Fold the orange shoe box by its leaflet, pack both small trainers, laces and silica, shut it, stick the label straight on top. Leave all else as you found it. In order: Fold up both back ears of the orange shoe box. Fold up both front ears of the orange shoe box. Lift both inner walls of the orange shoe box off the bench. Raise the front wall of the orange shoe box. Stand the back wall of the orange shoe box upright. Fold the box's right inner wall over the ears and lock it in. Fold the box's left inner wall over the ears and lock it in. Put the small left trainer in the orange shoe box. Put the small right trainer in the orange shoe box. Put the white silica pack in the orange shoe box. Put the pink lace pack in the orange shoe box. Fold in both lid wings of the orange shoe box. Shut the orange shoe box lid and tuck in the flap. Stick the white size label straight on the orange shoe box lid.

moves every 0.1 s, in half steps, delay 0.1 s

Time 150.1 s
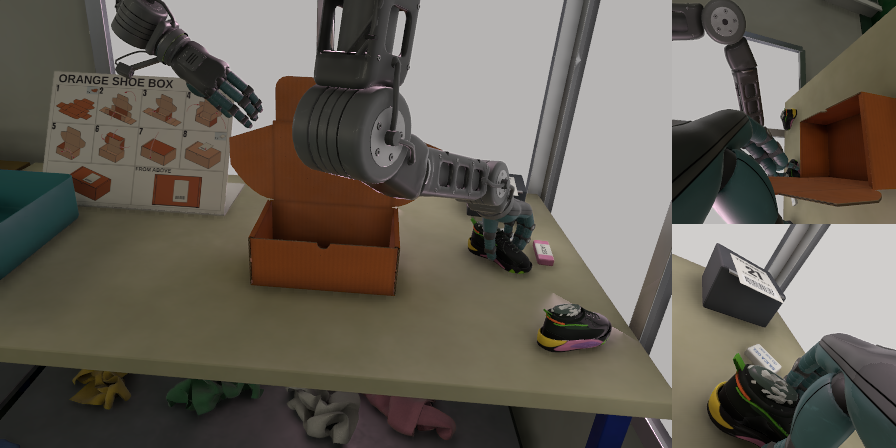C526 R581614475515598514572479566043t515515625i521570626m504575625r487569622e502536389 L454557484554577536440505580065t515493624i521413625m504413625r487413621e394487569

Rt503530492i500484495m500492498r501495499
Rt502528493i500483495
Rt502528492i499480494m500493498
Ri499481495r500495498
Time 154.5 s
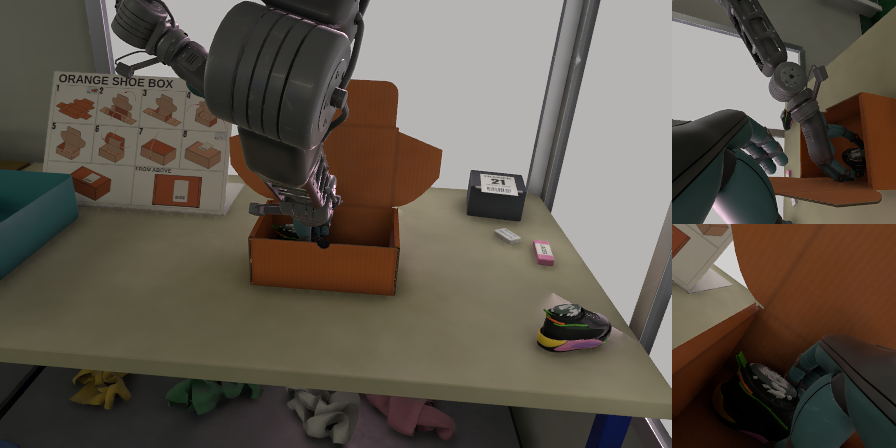C526 R489612471502596527507473596047t515515624i521578625m504577625r488578621e486518363 L454557484554577535440505580065t515493624i521413625m504413625r487413621e394487569

hold
hold
Rm501502500
hold
hold
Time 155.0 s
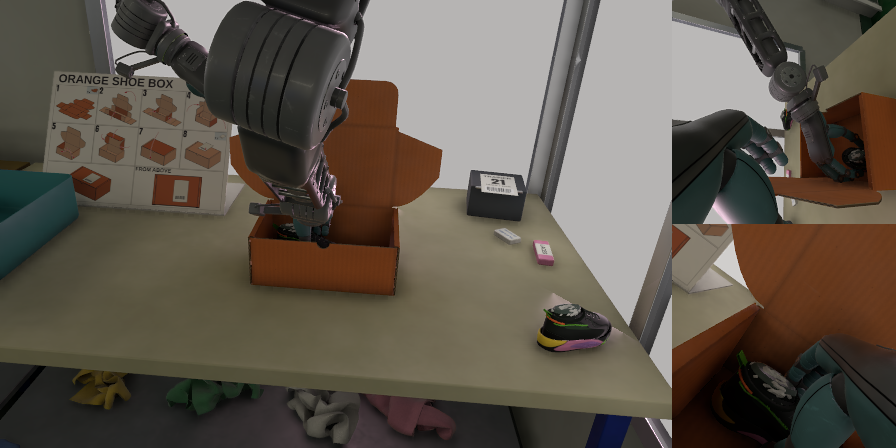C526 R489612471502596527507473596048t515516624i521578625m504578625r488578621e486518363 L454557484554577535440505580065t515493624i521413625m504413625r487413621e394487569

hold
R500456500
R507412498t500497500i500503500m500504500r500504500
R524388485499498502500
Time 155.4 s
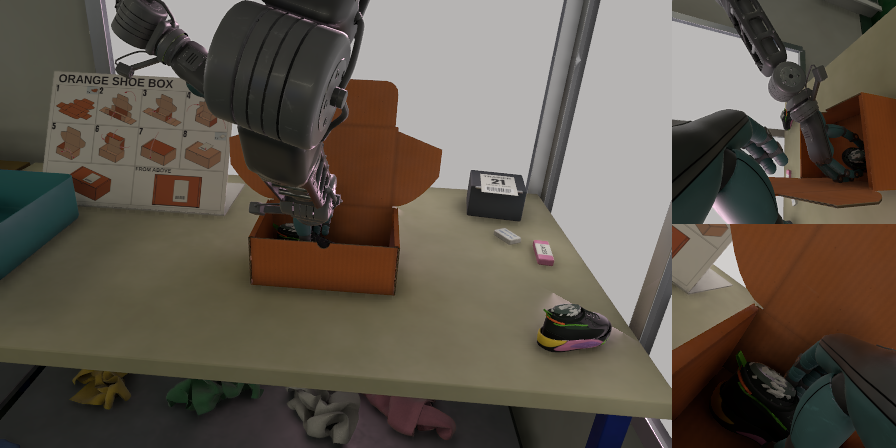C526 R489607471502596527507473596048t515515624i521578625m505579625r488578621e485514359 L454557484554577536440505580065t515493624i521413625m504413625r487413621e394487569

R546396474496496499500t500494500i500506500m499505500r500506500
R580428462490492500500
R608466451483488500500t500495500i500505500m500504500r500505500
R630492445480486497500t500496500i500504500m500503500
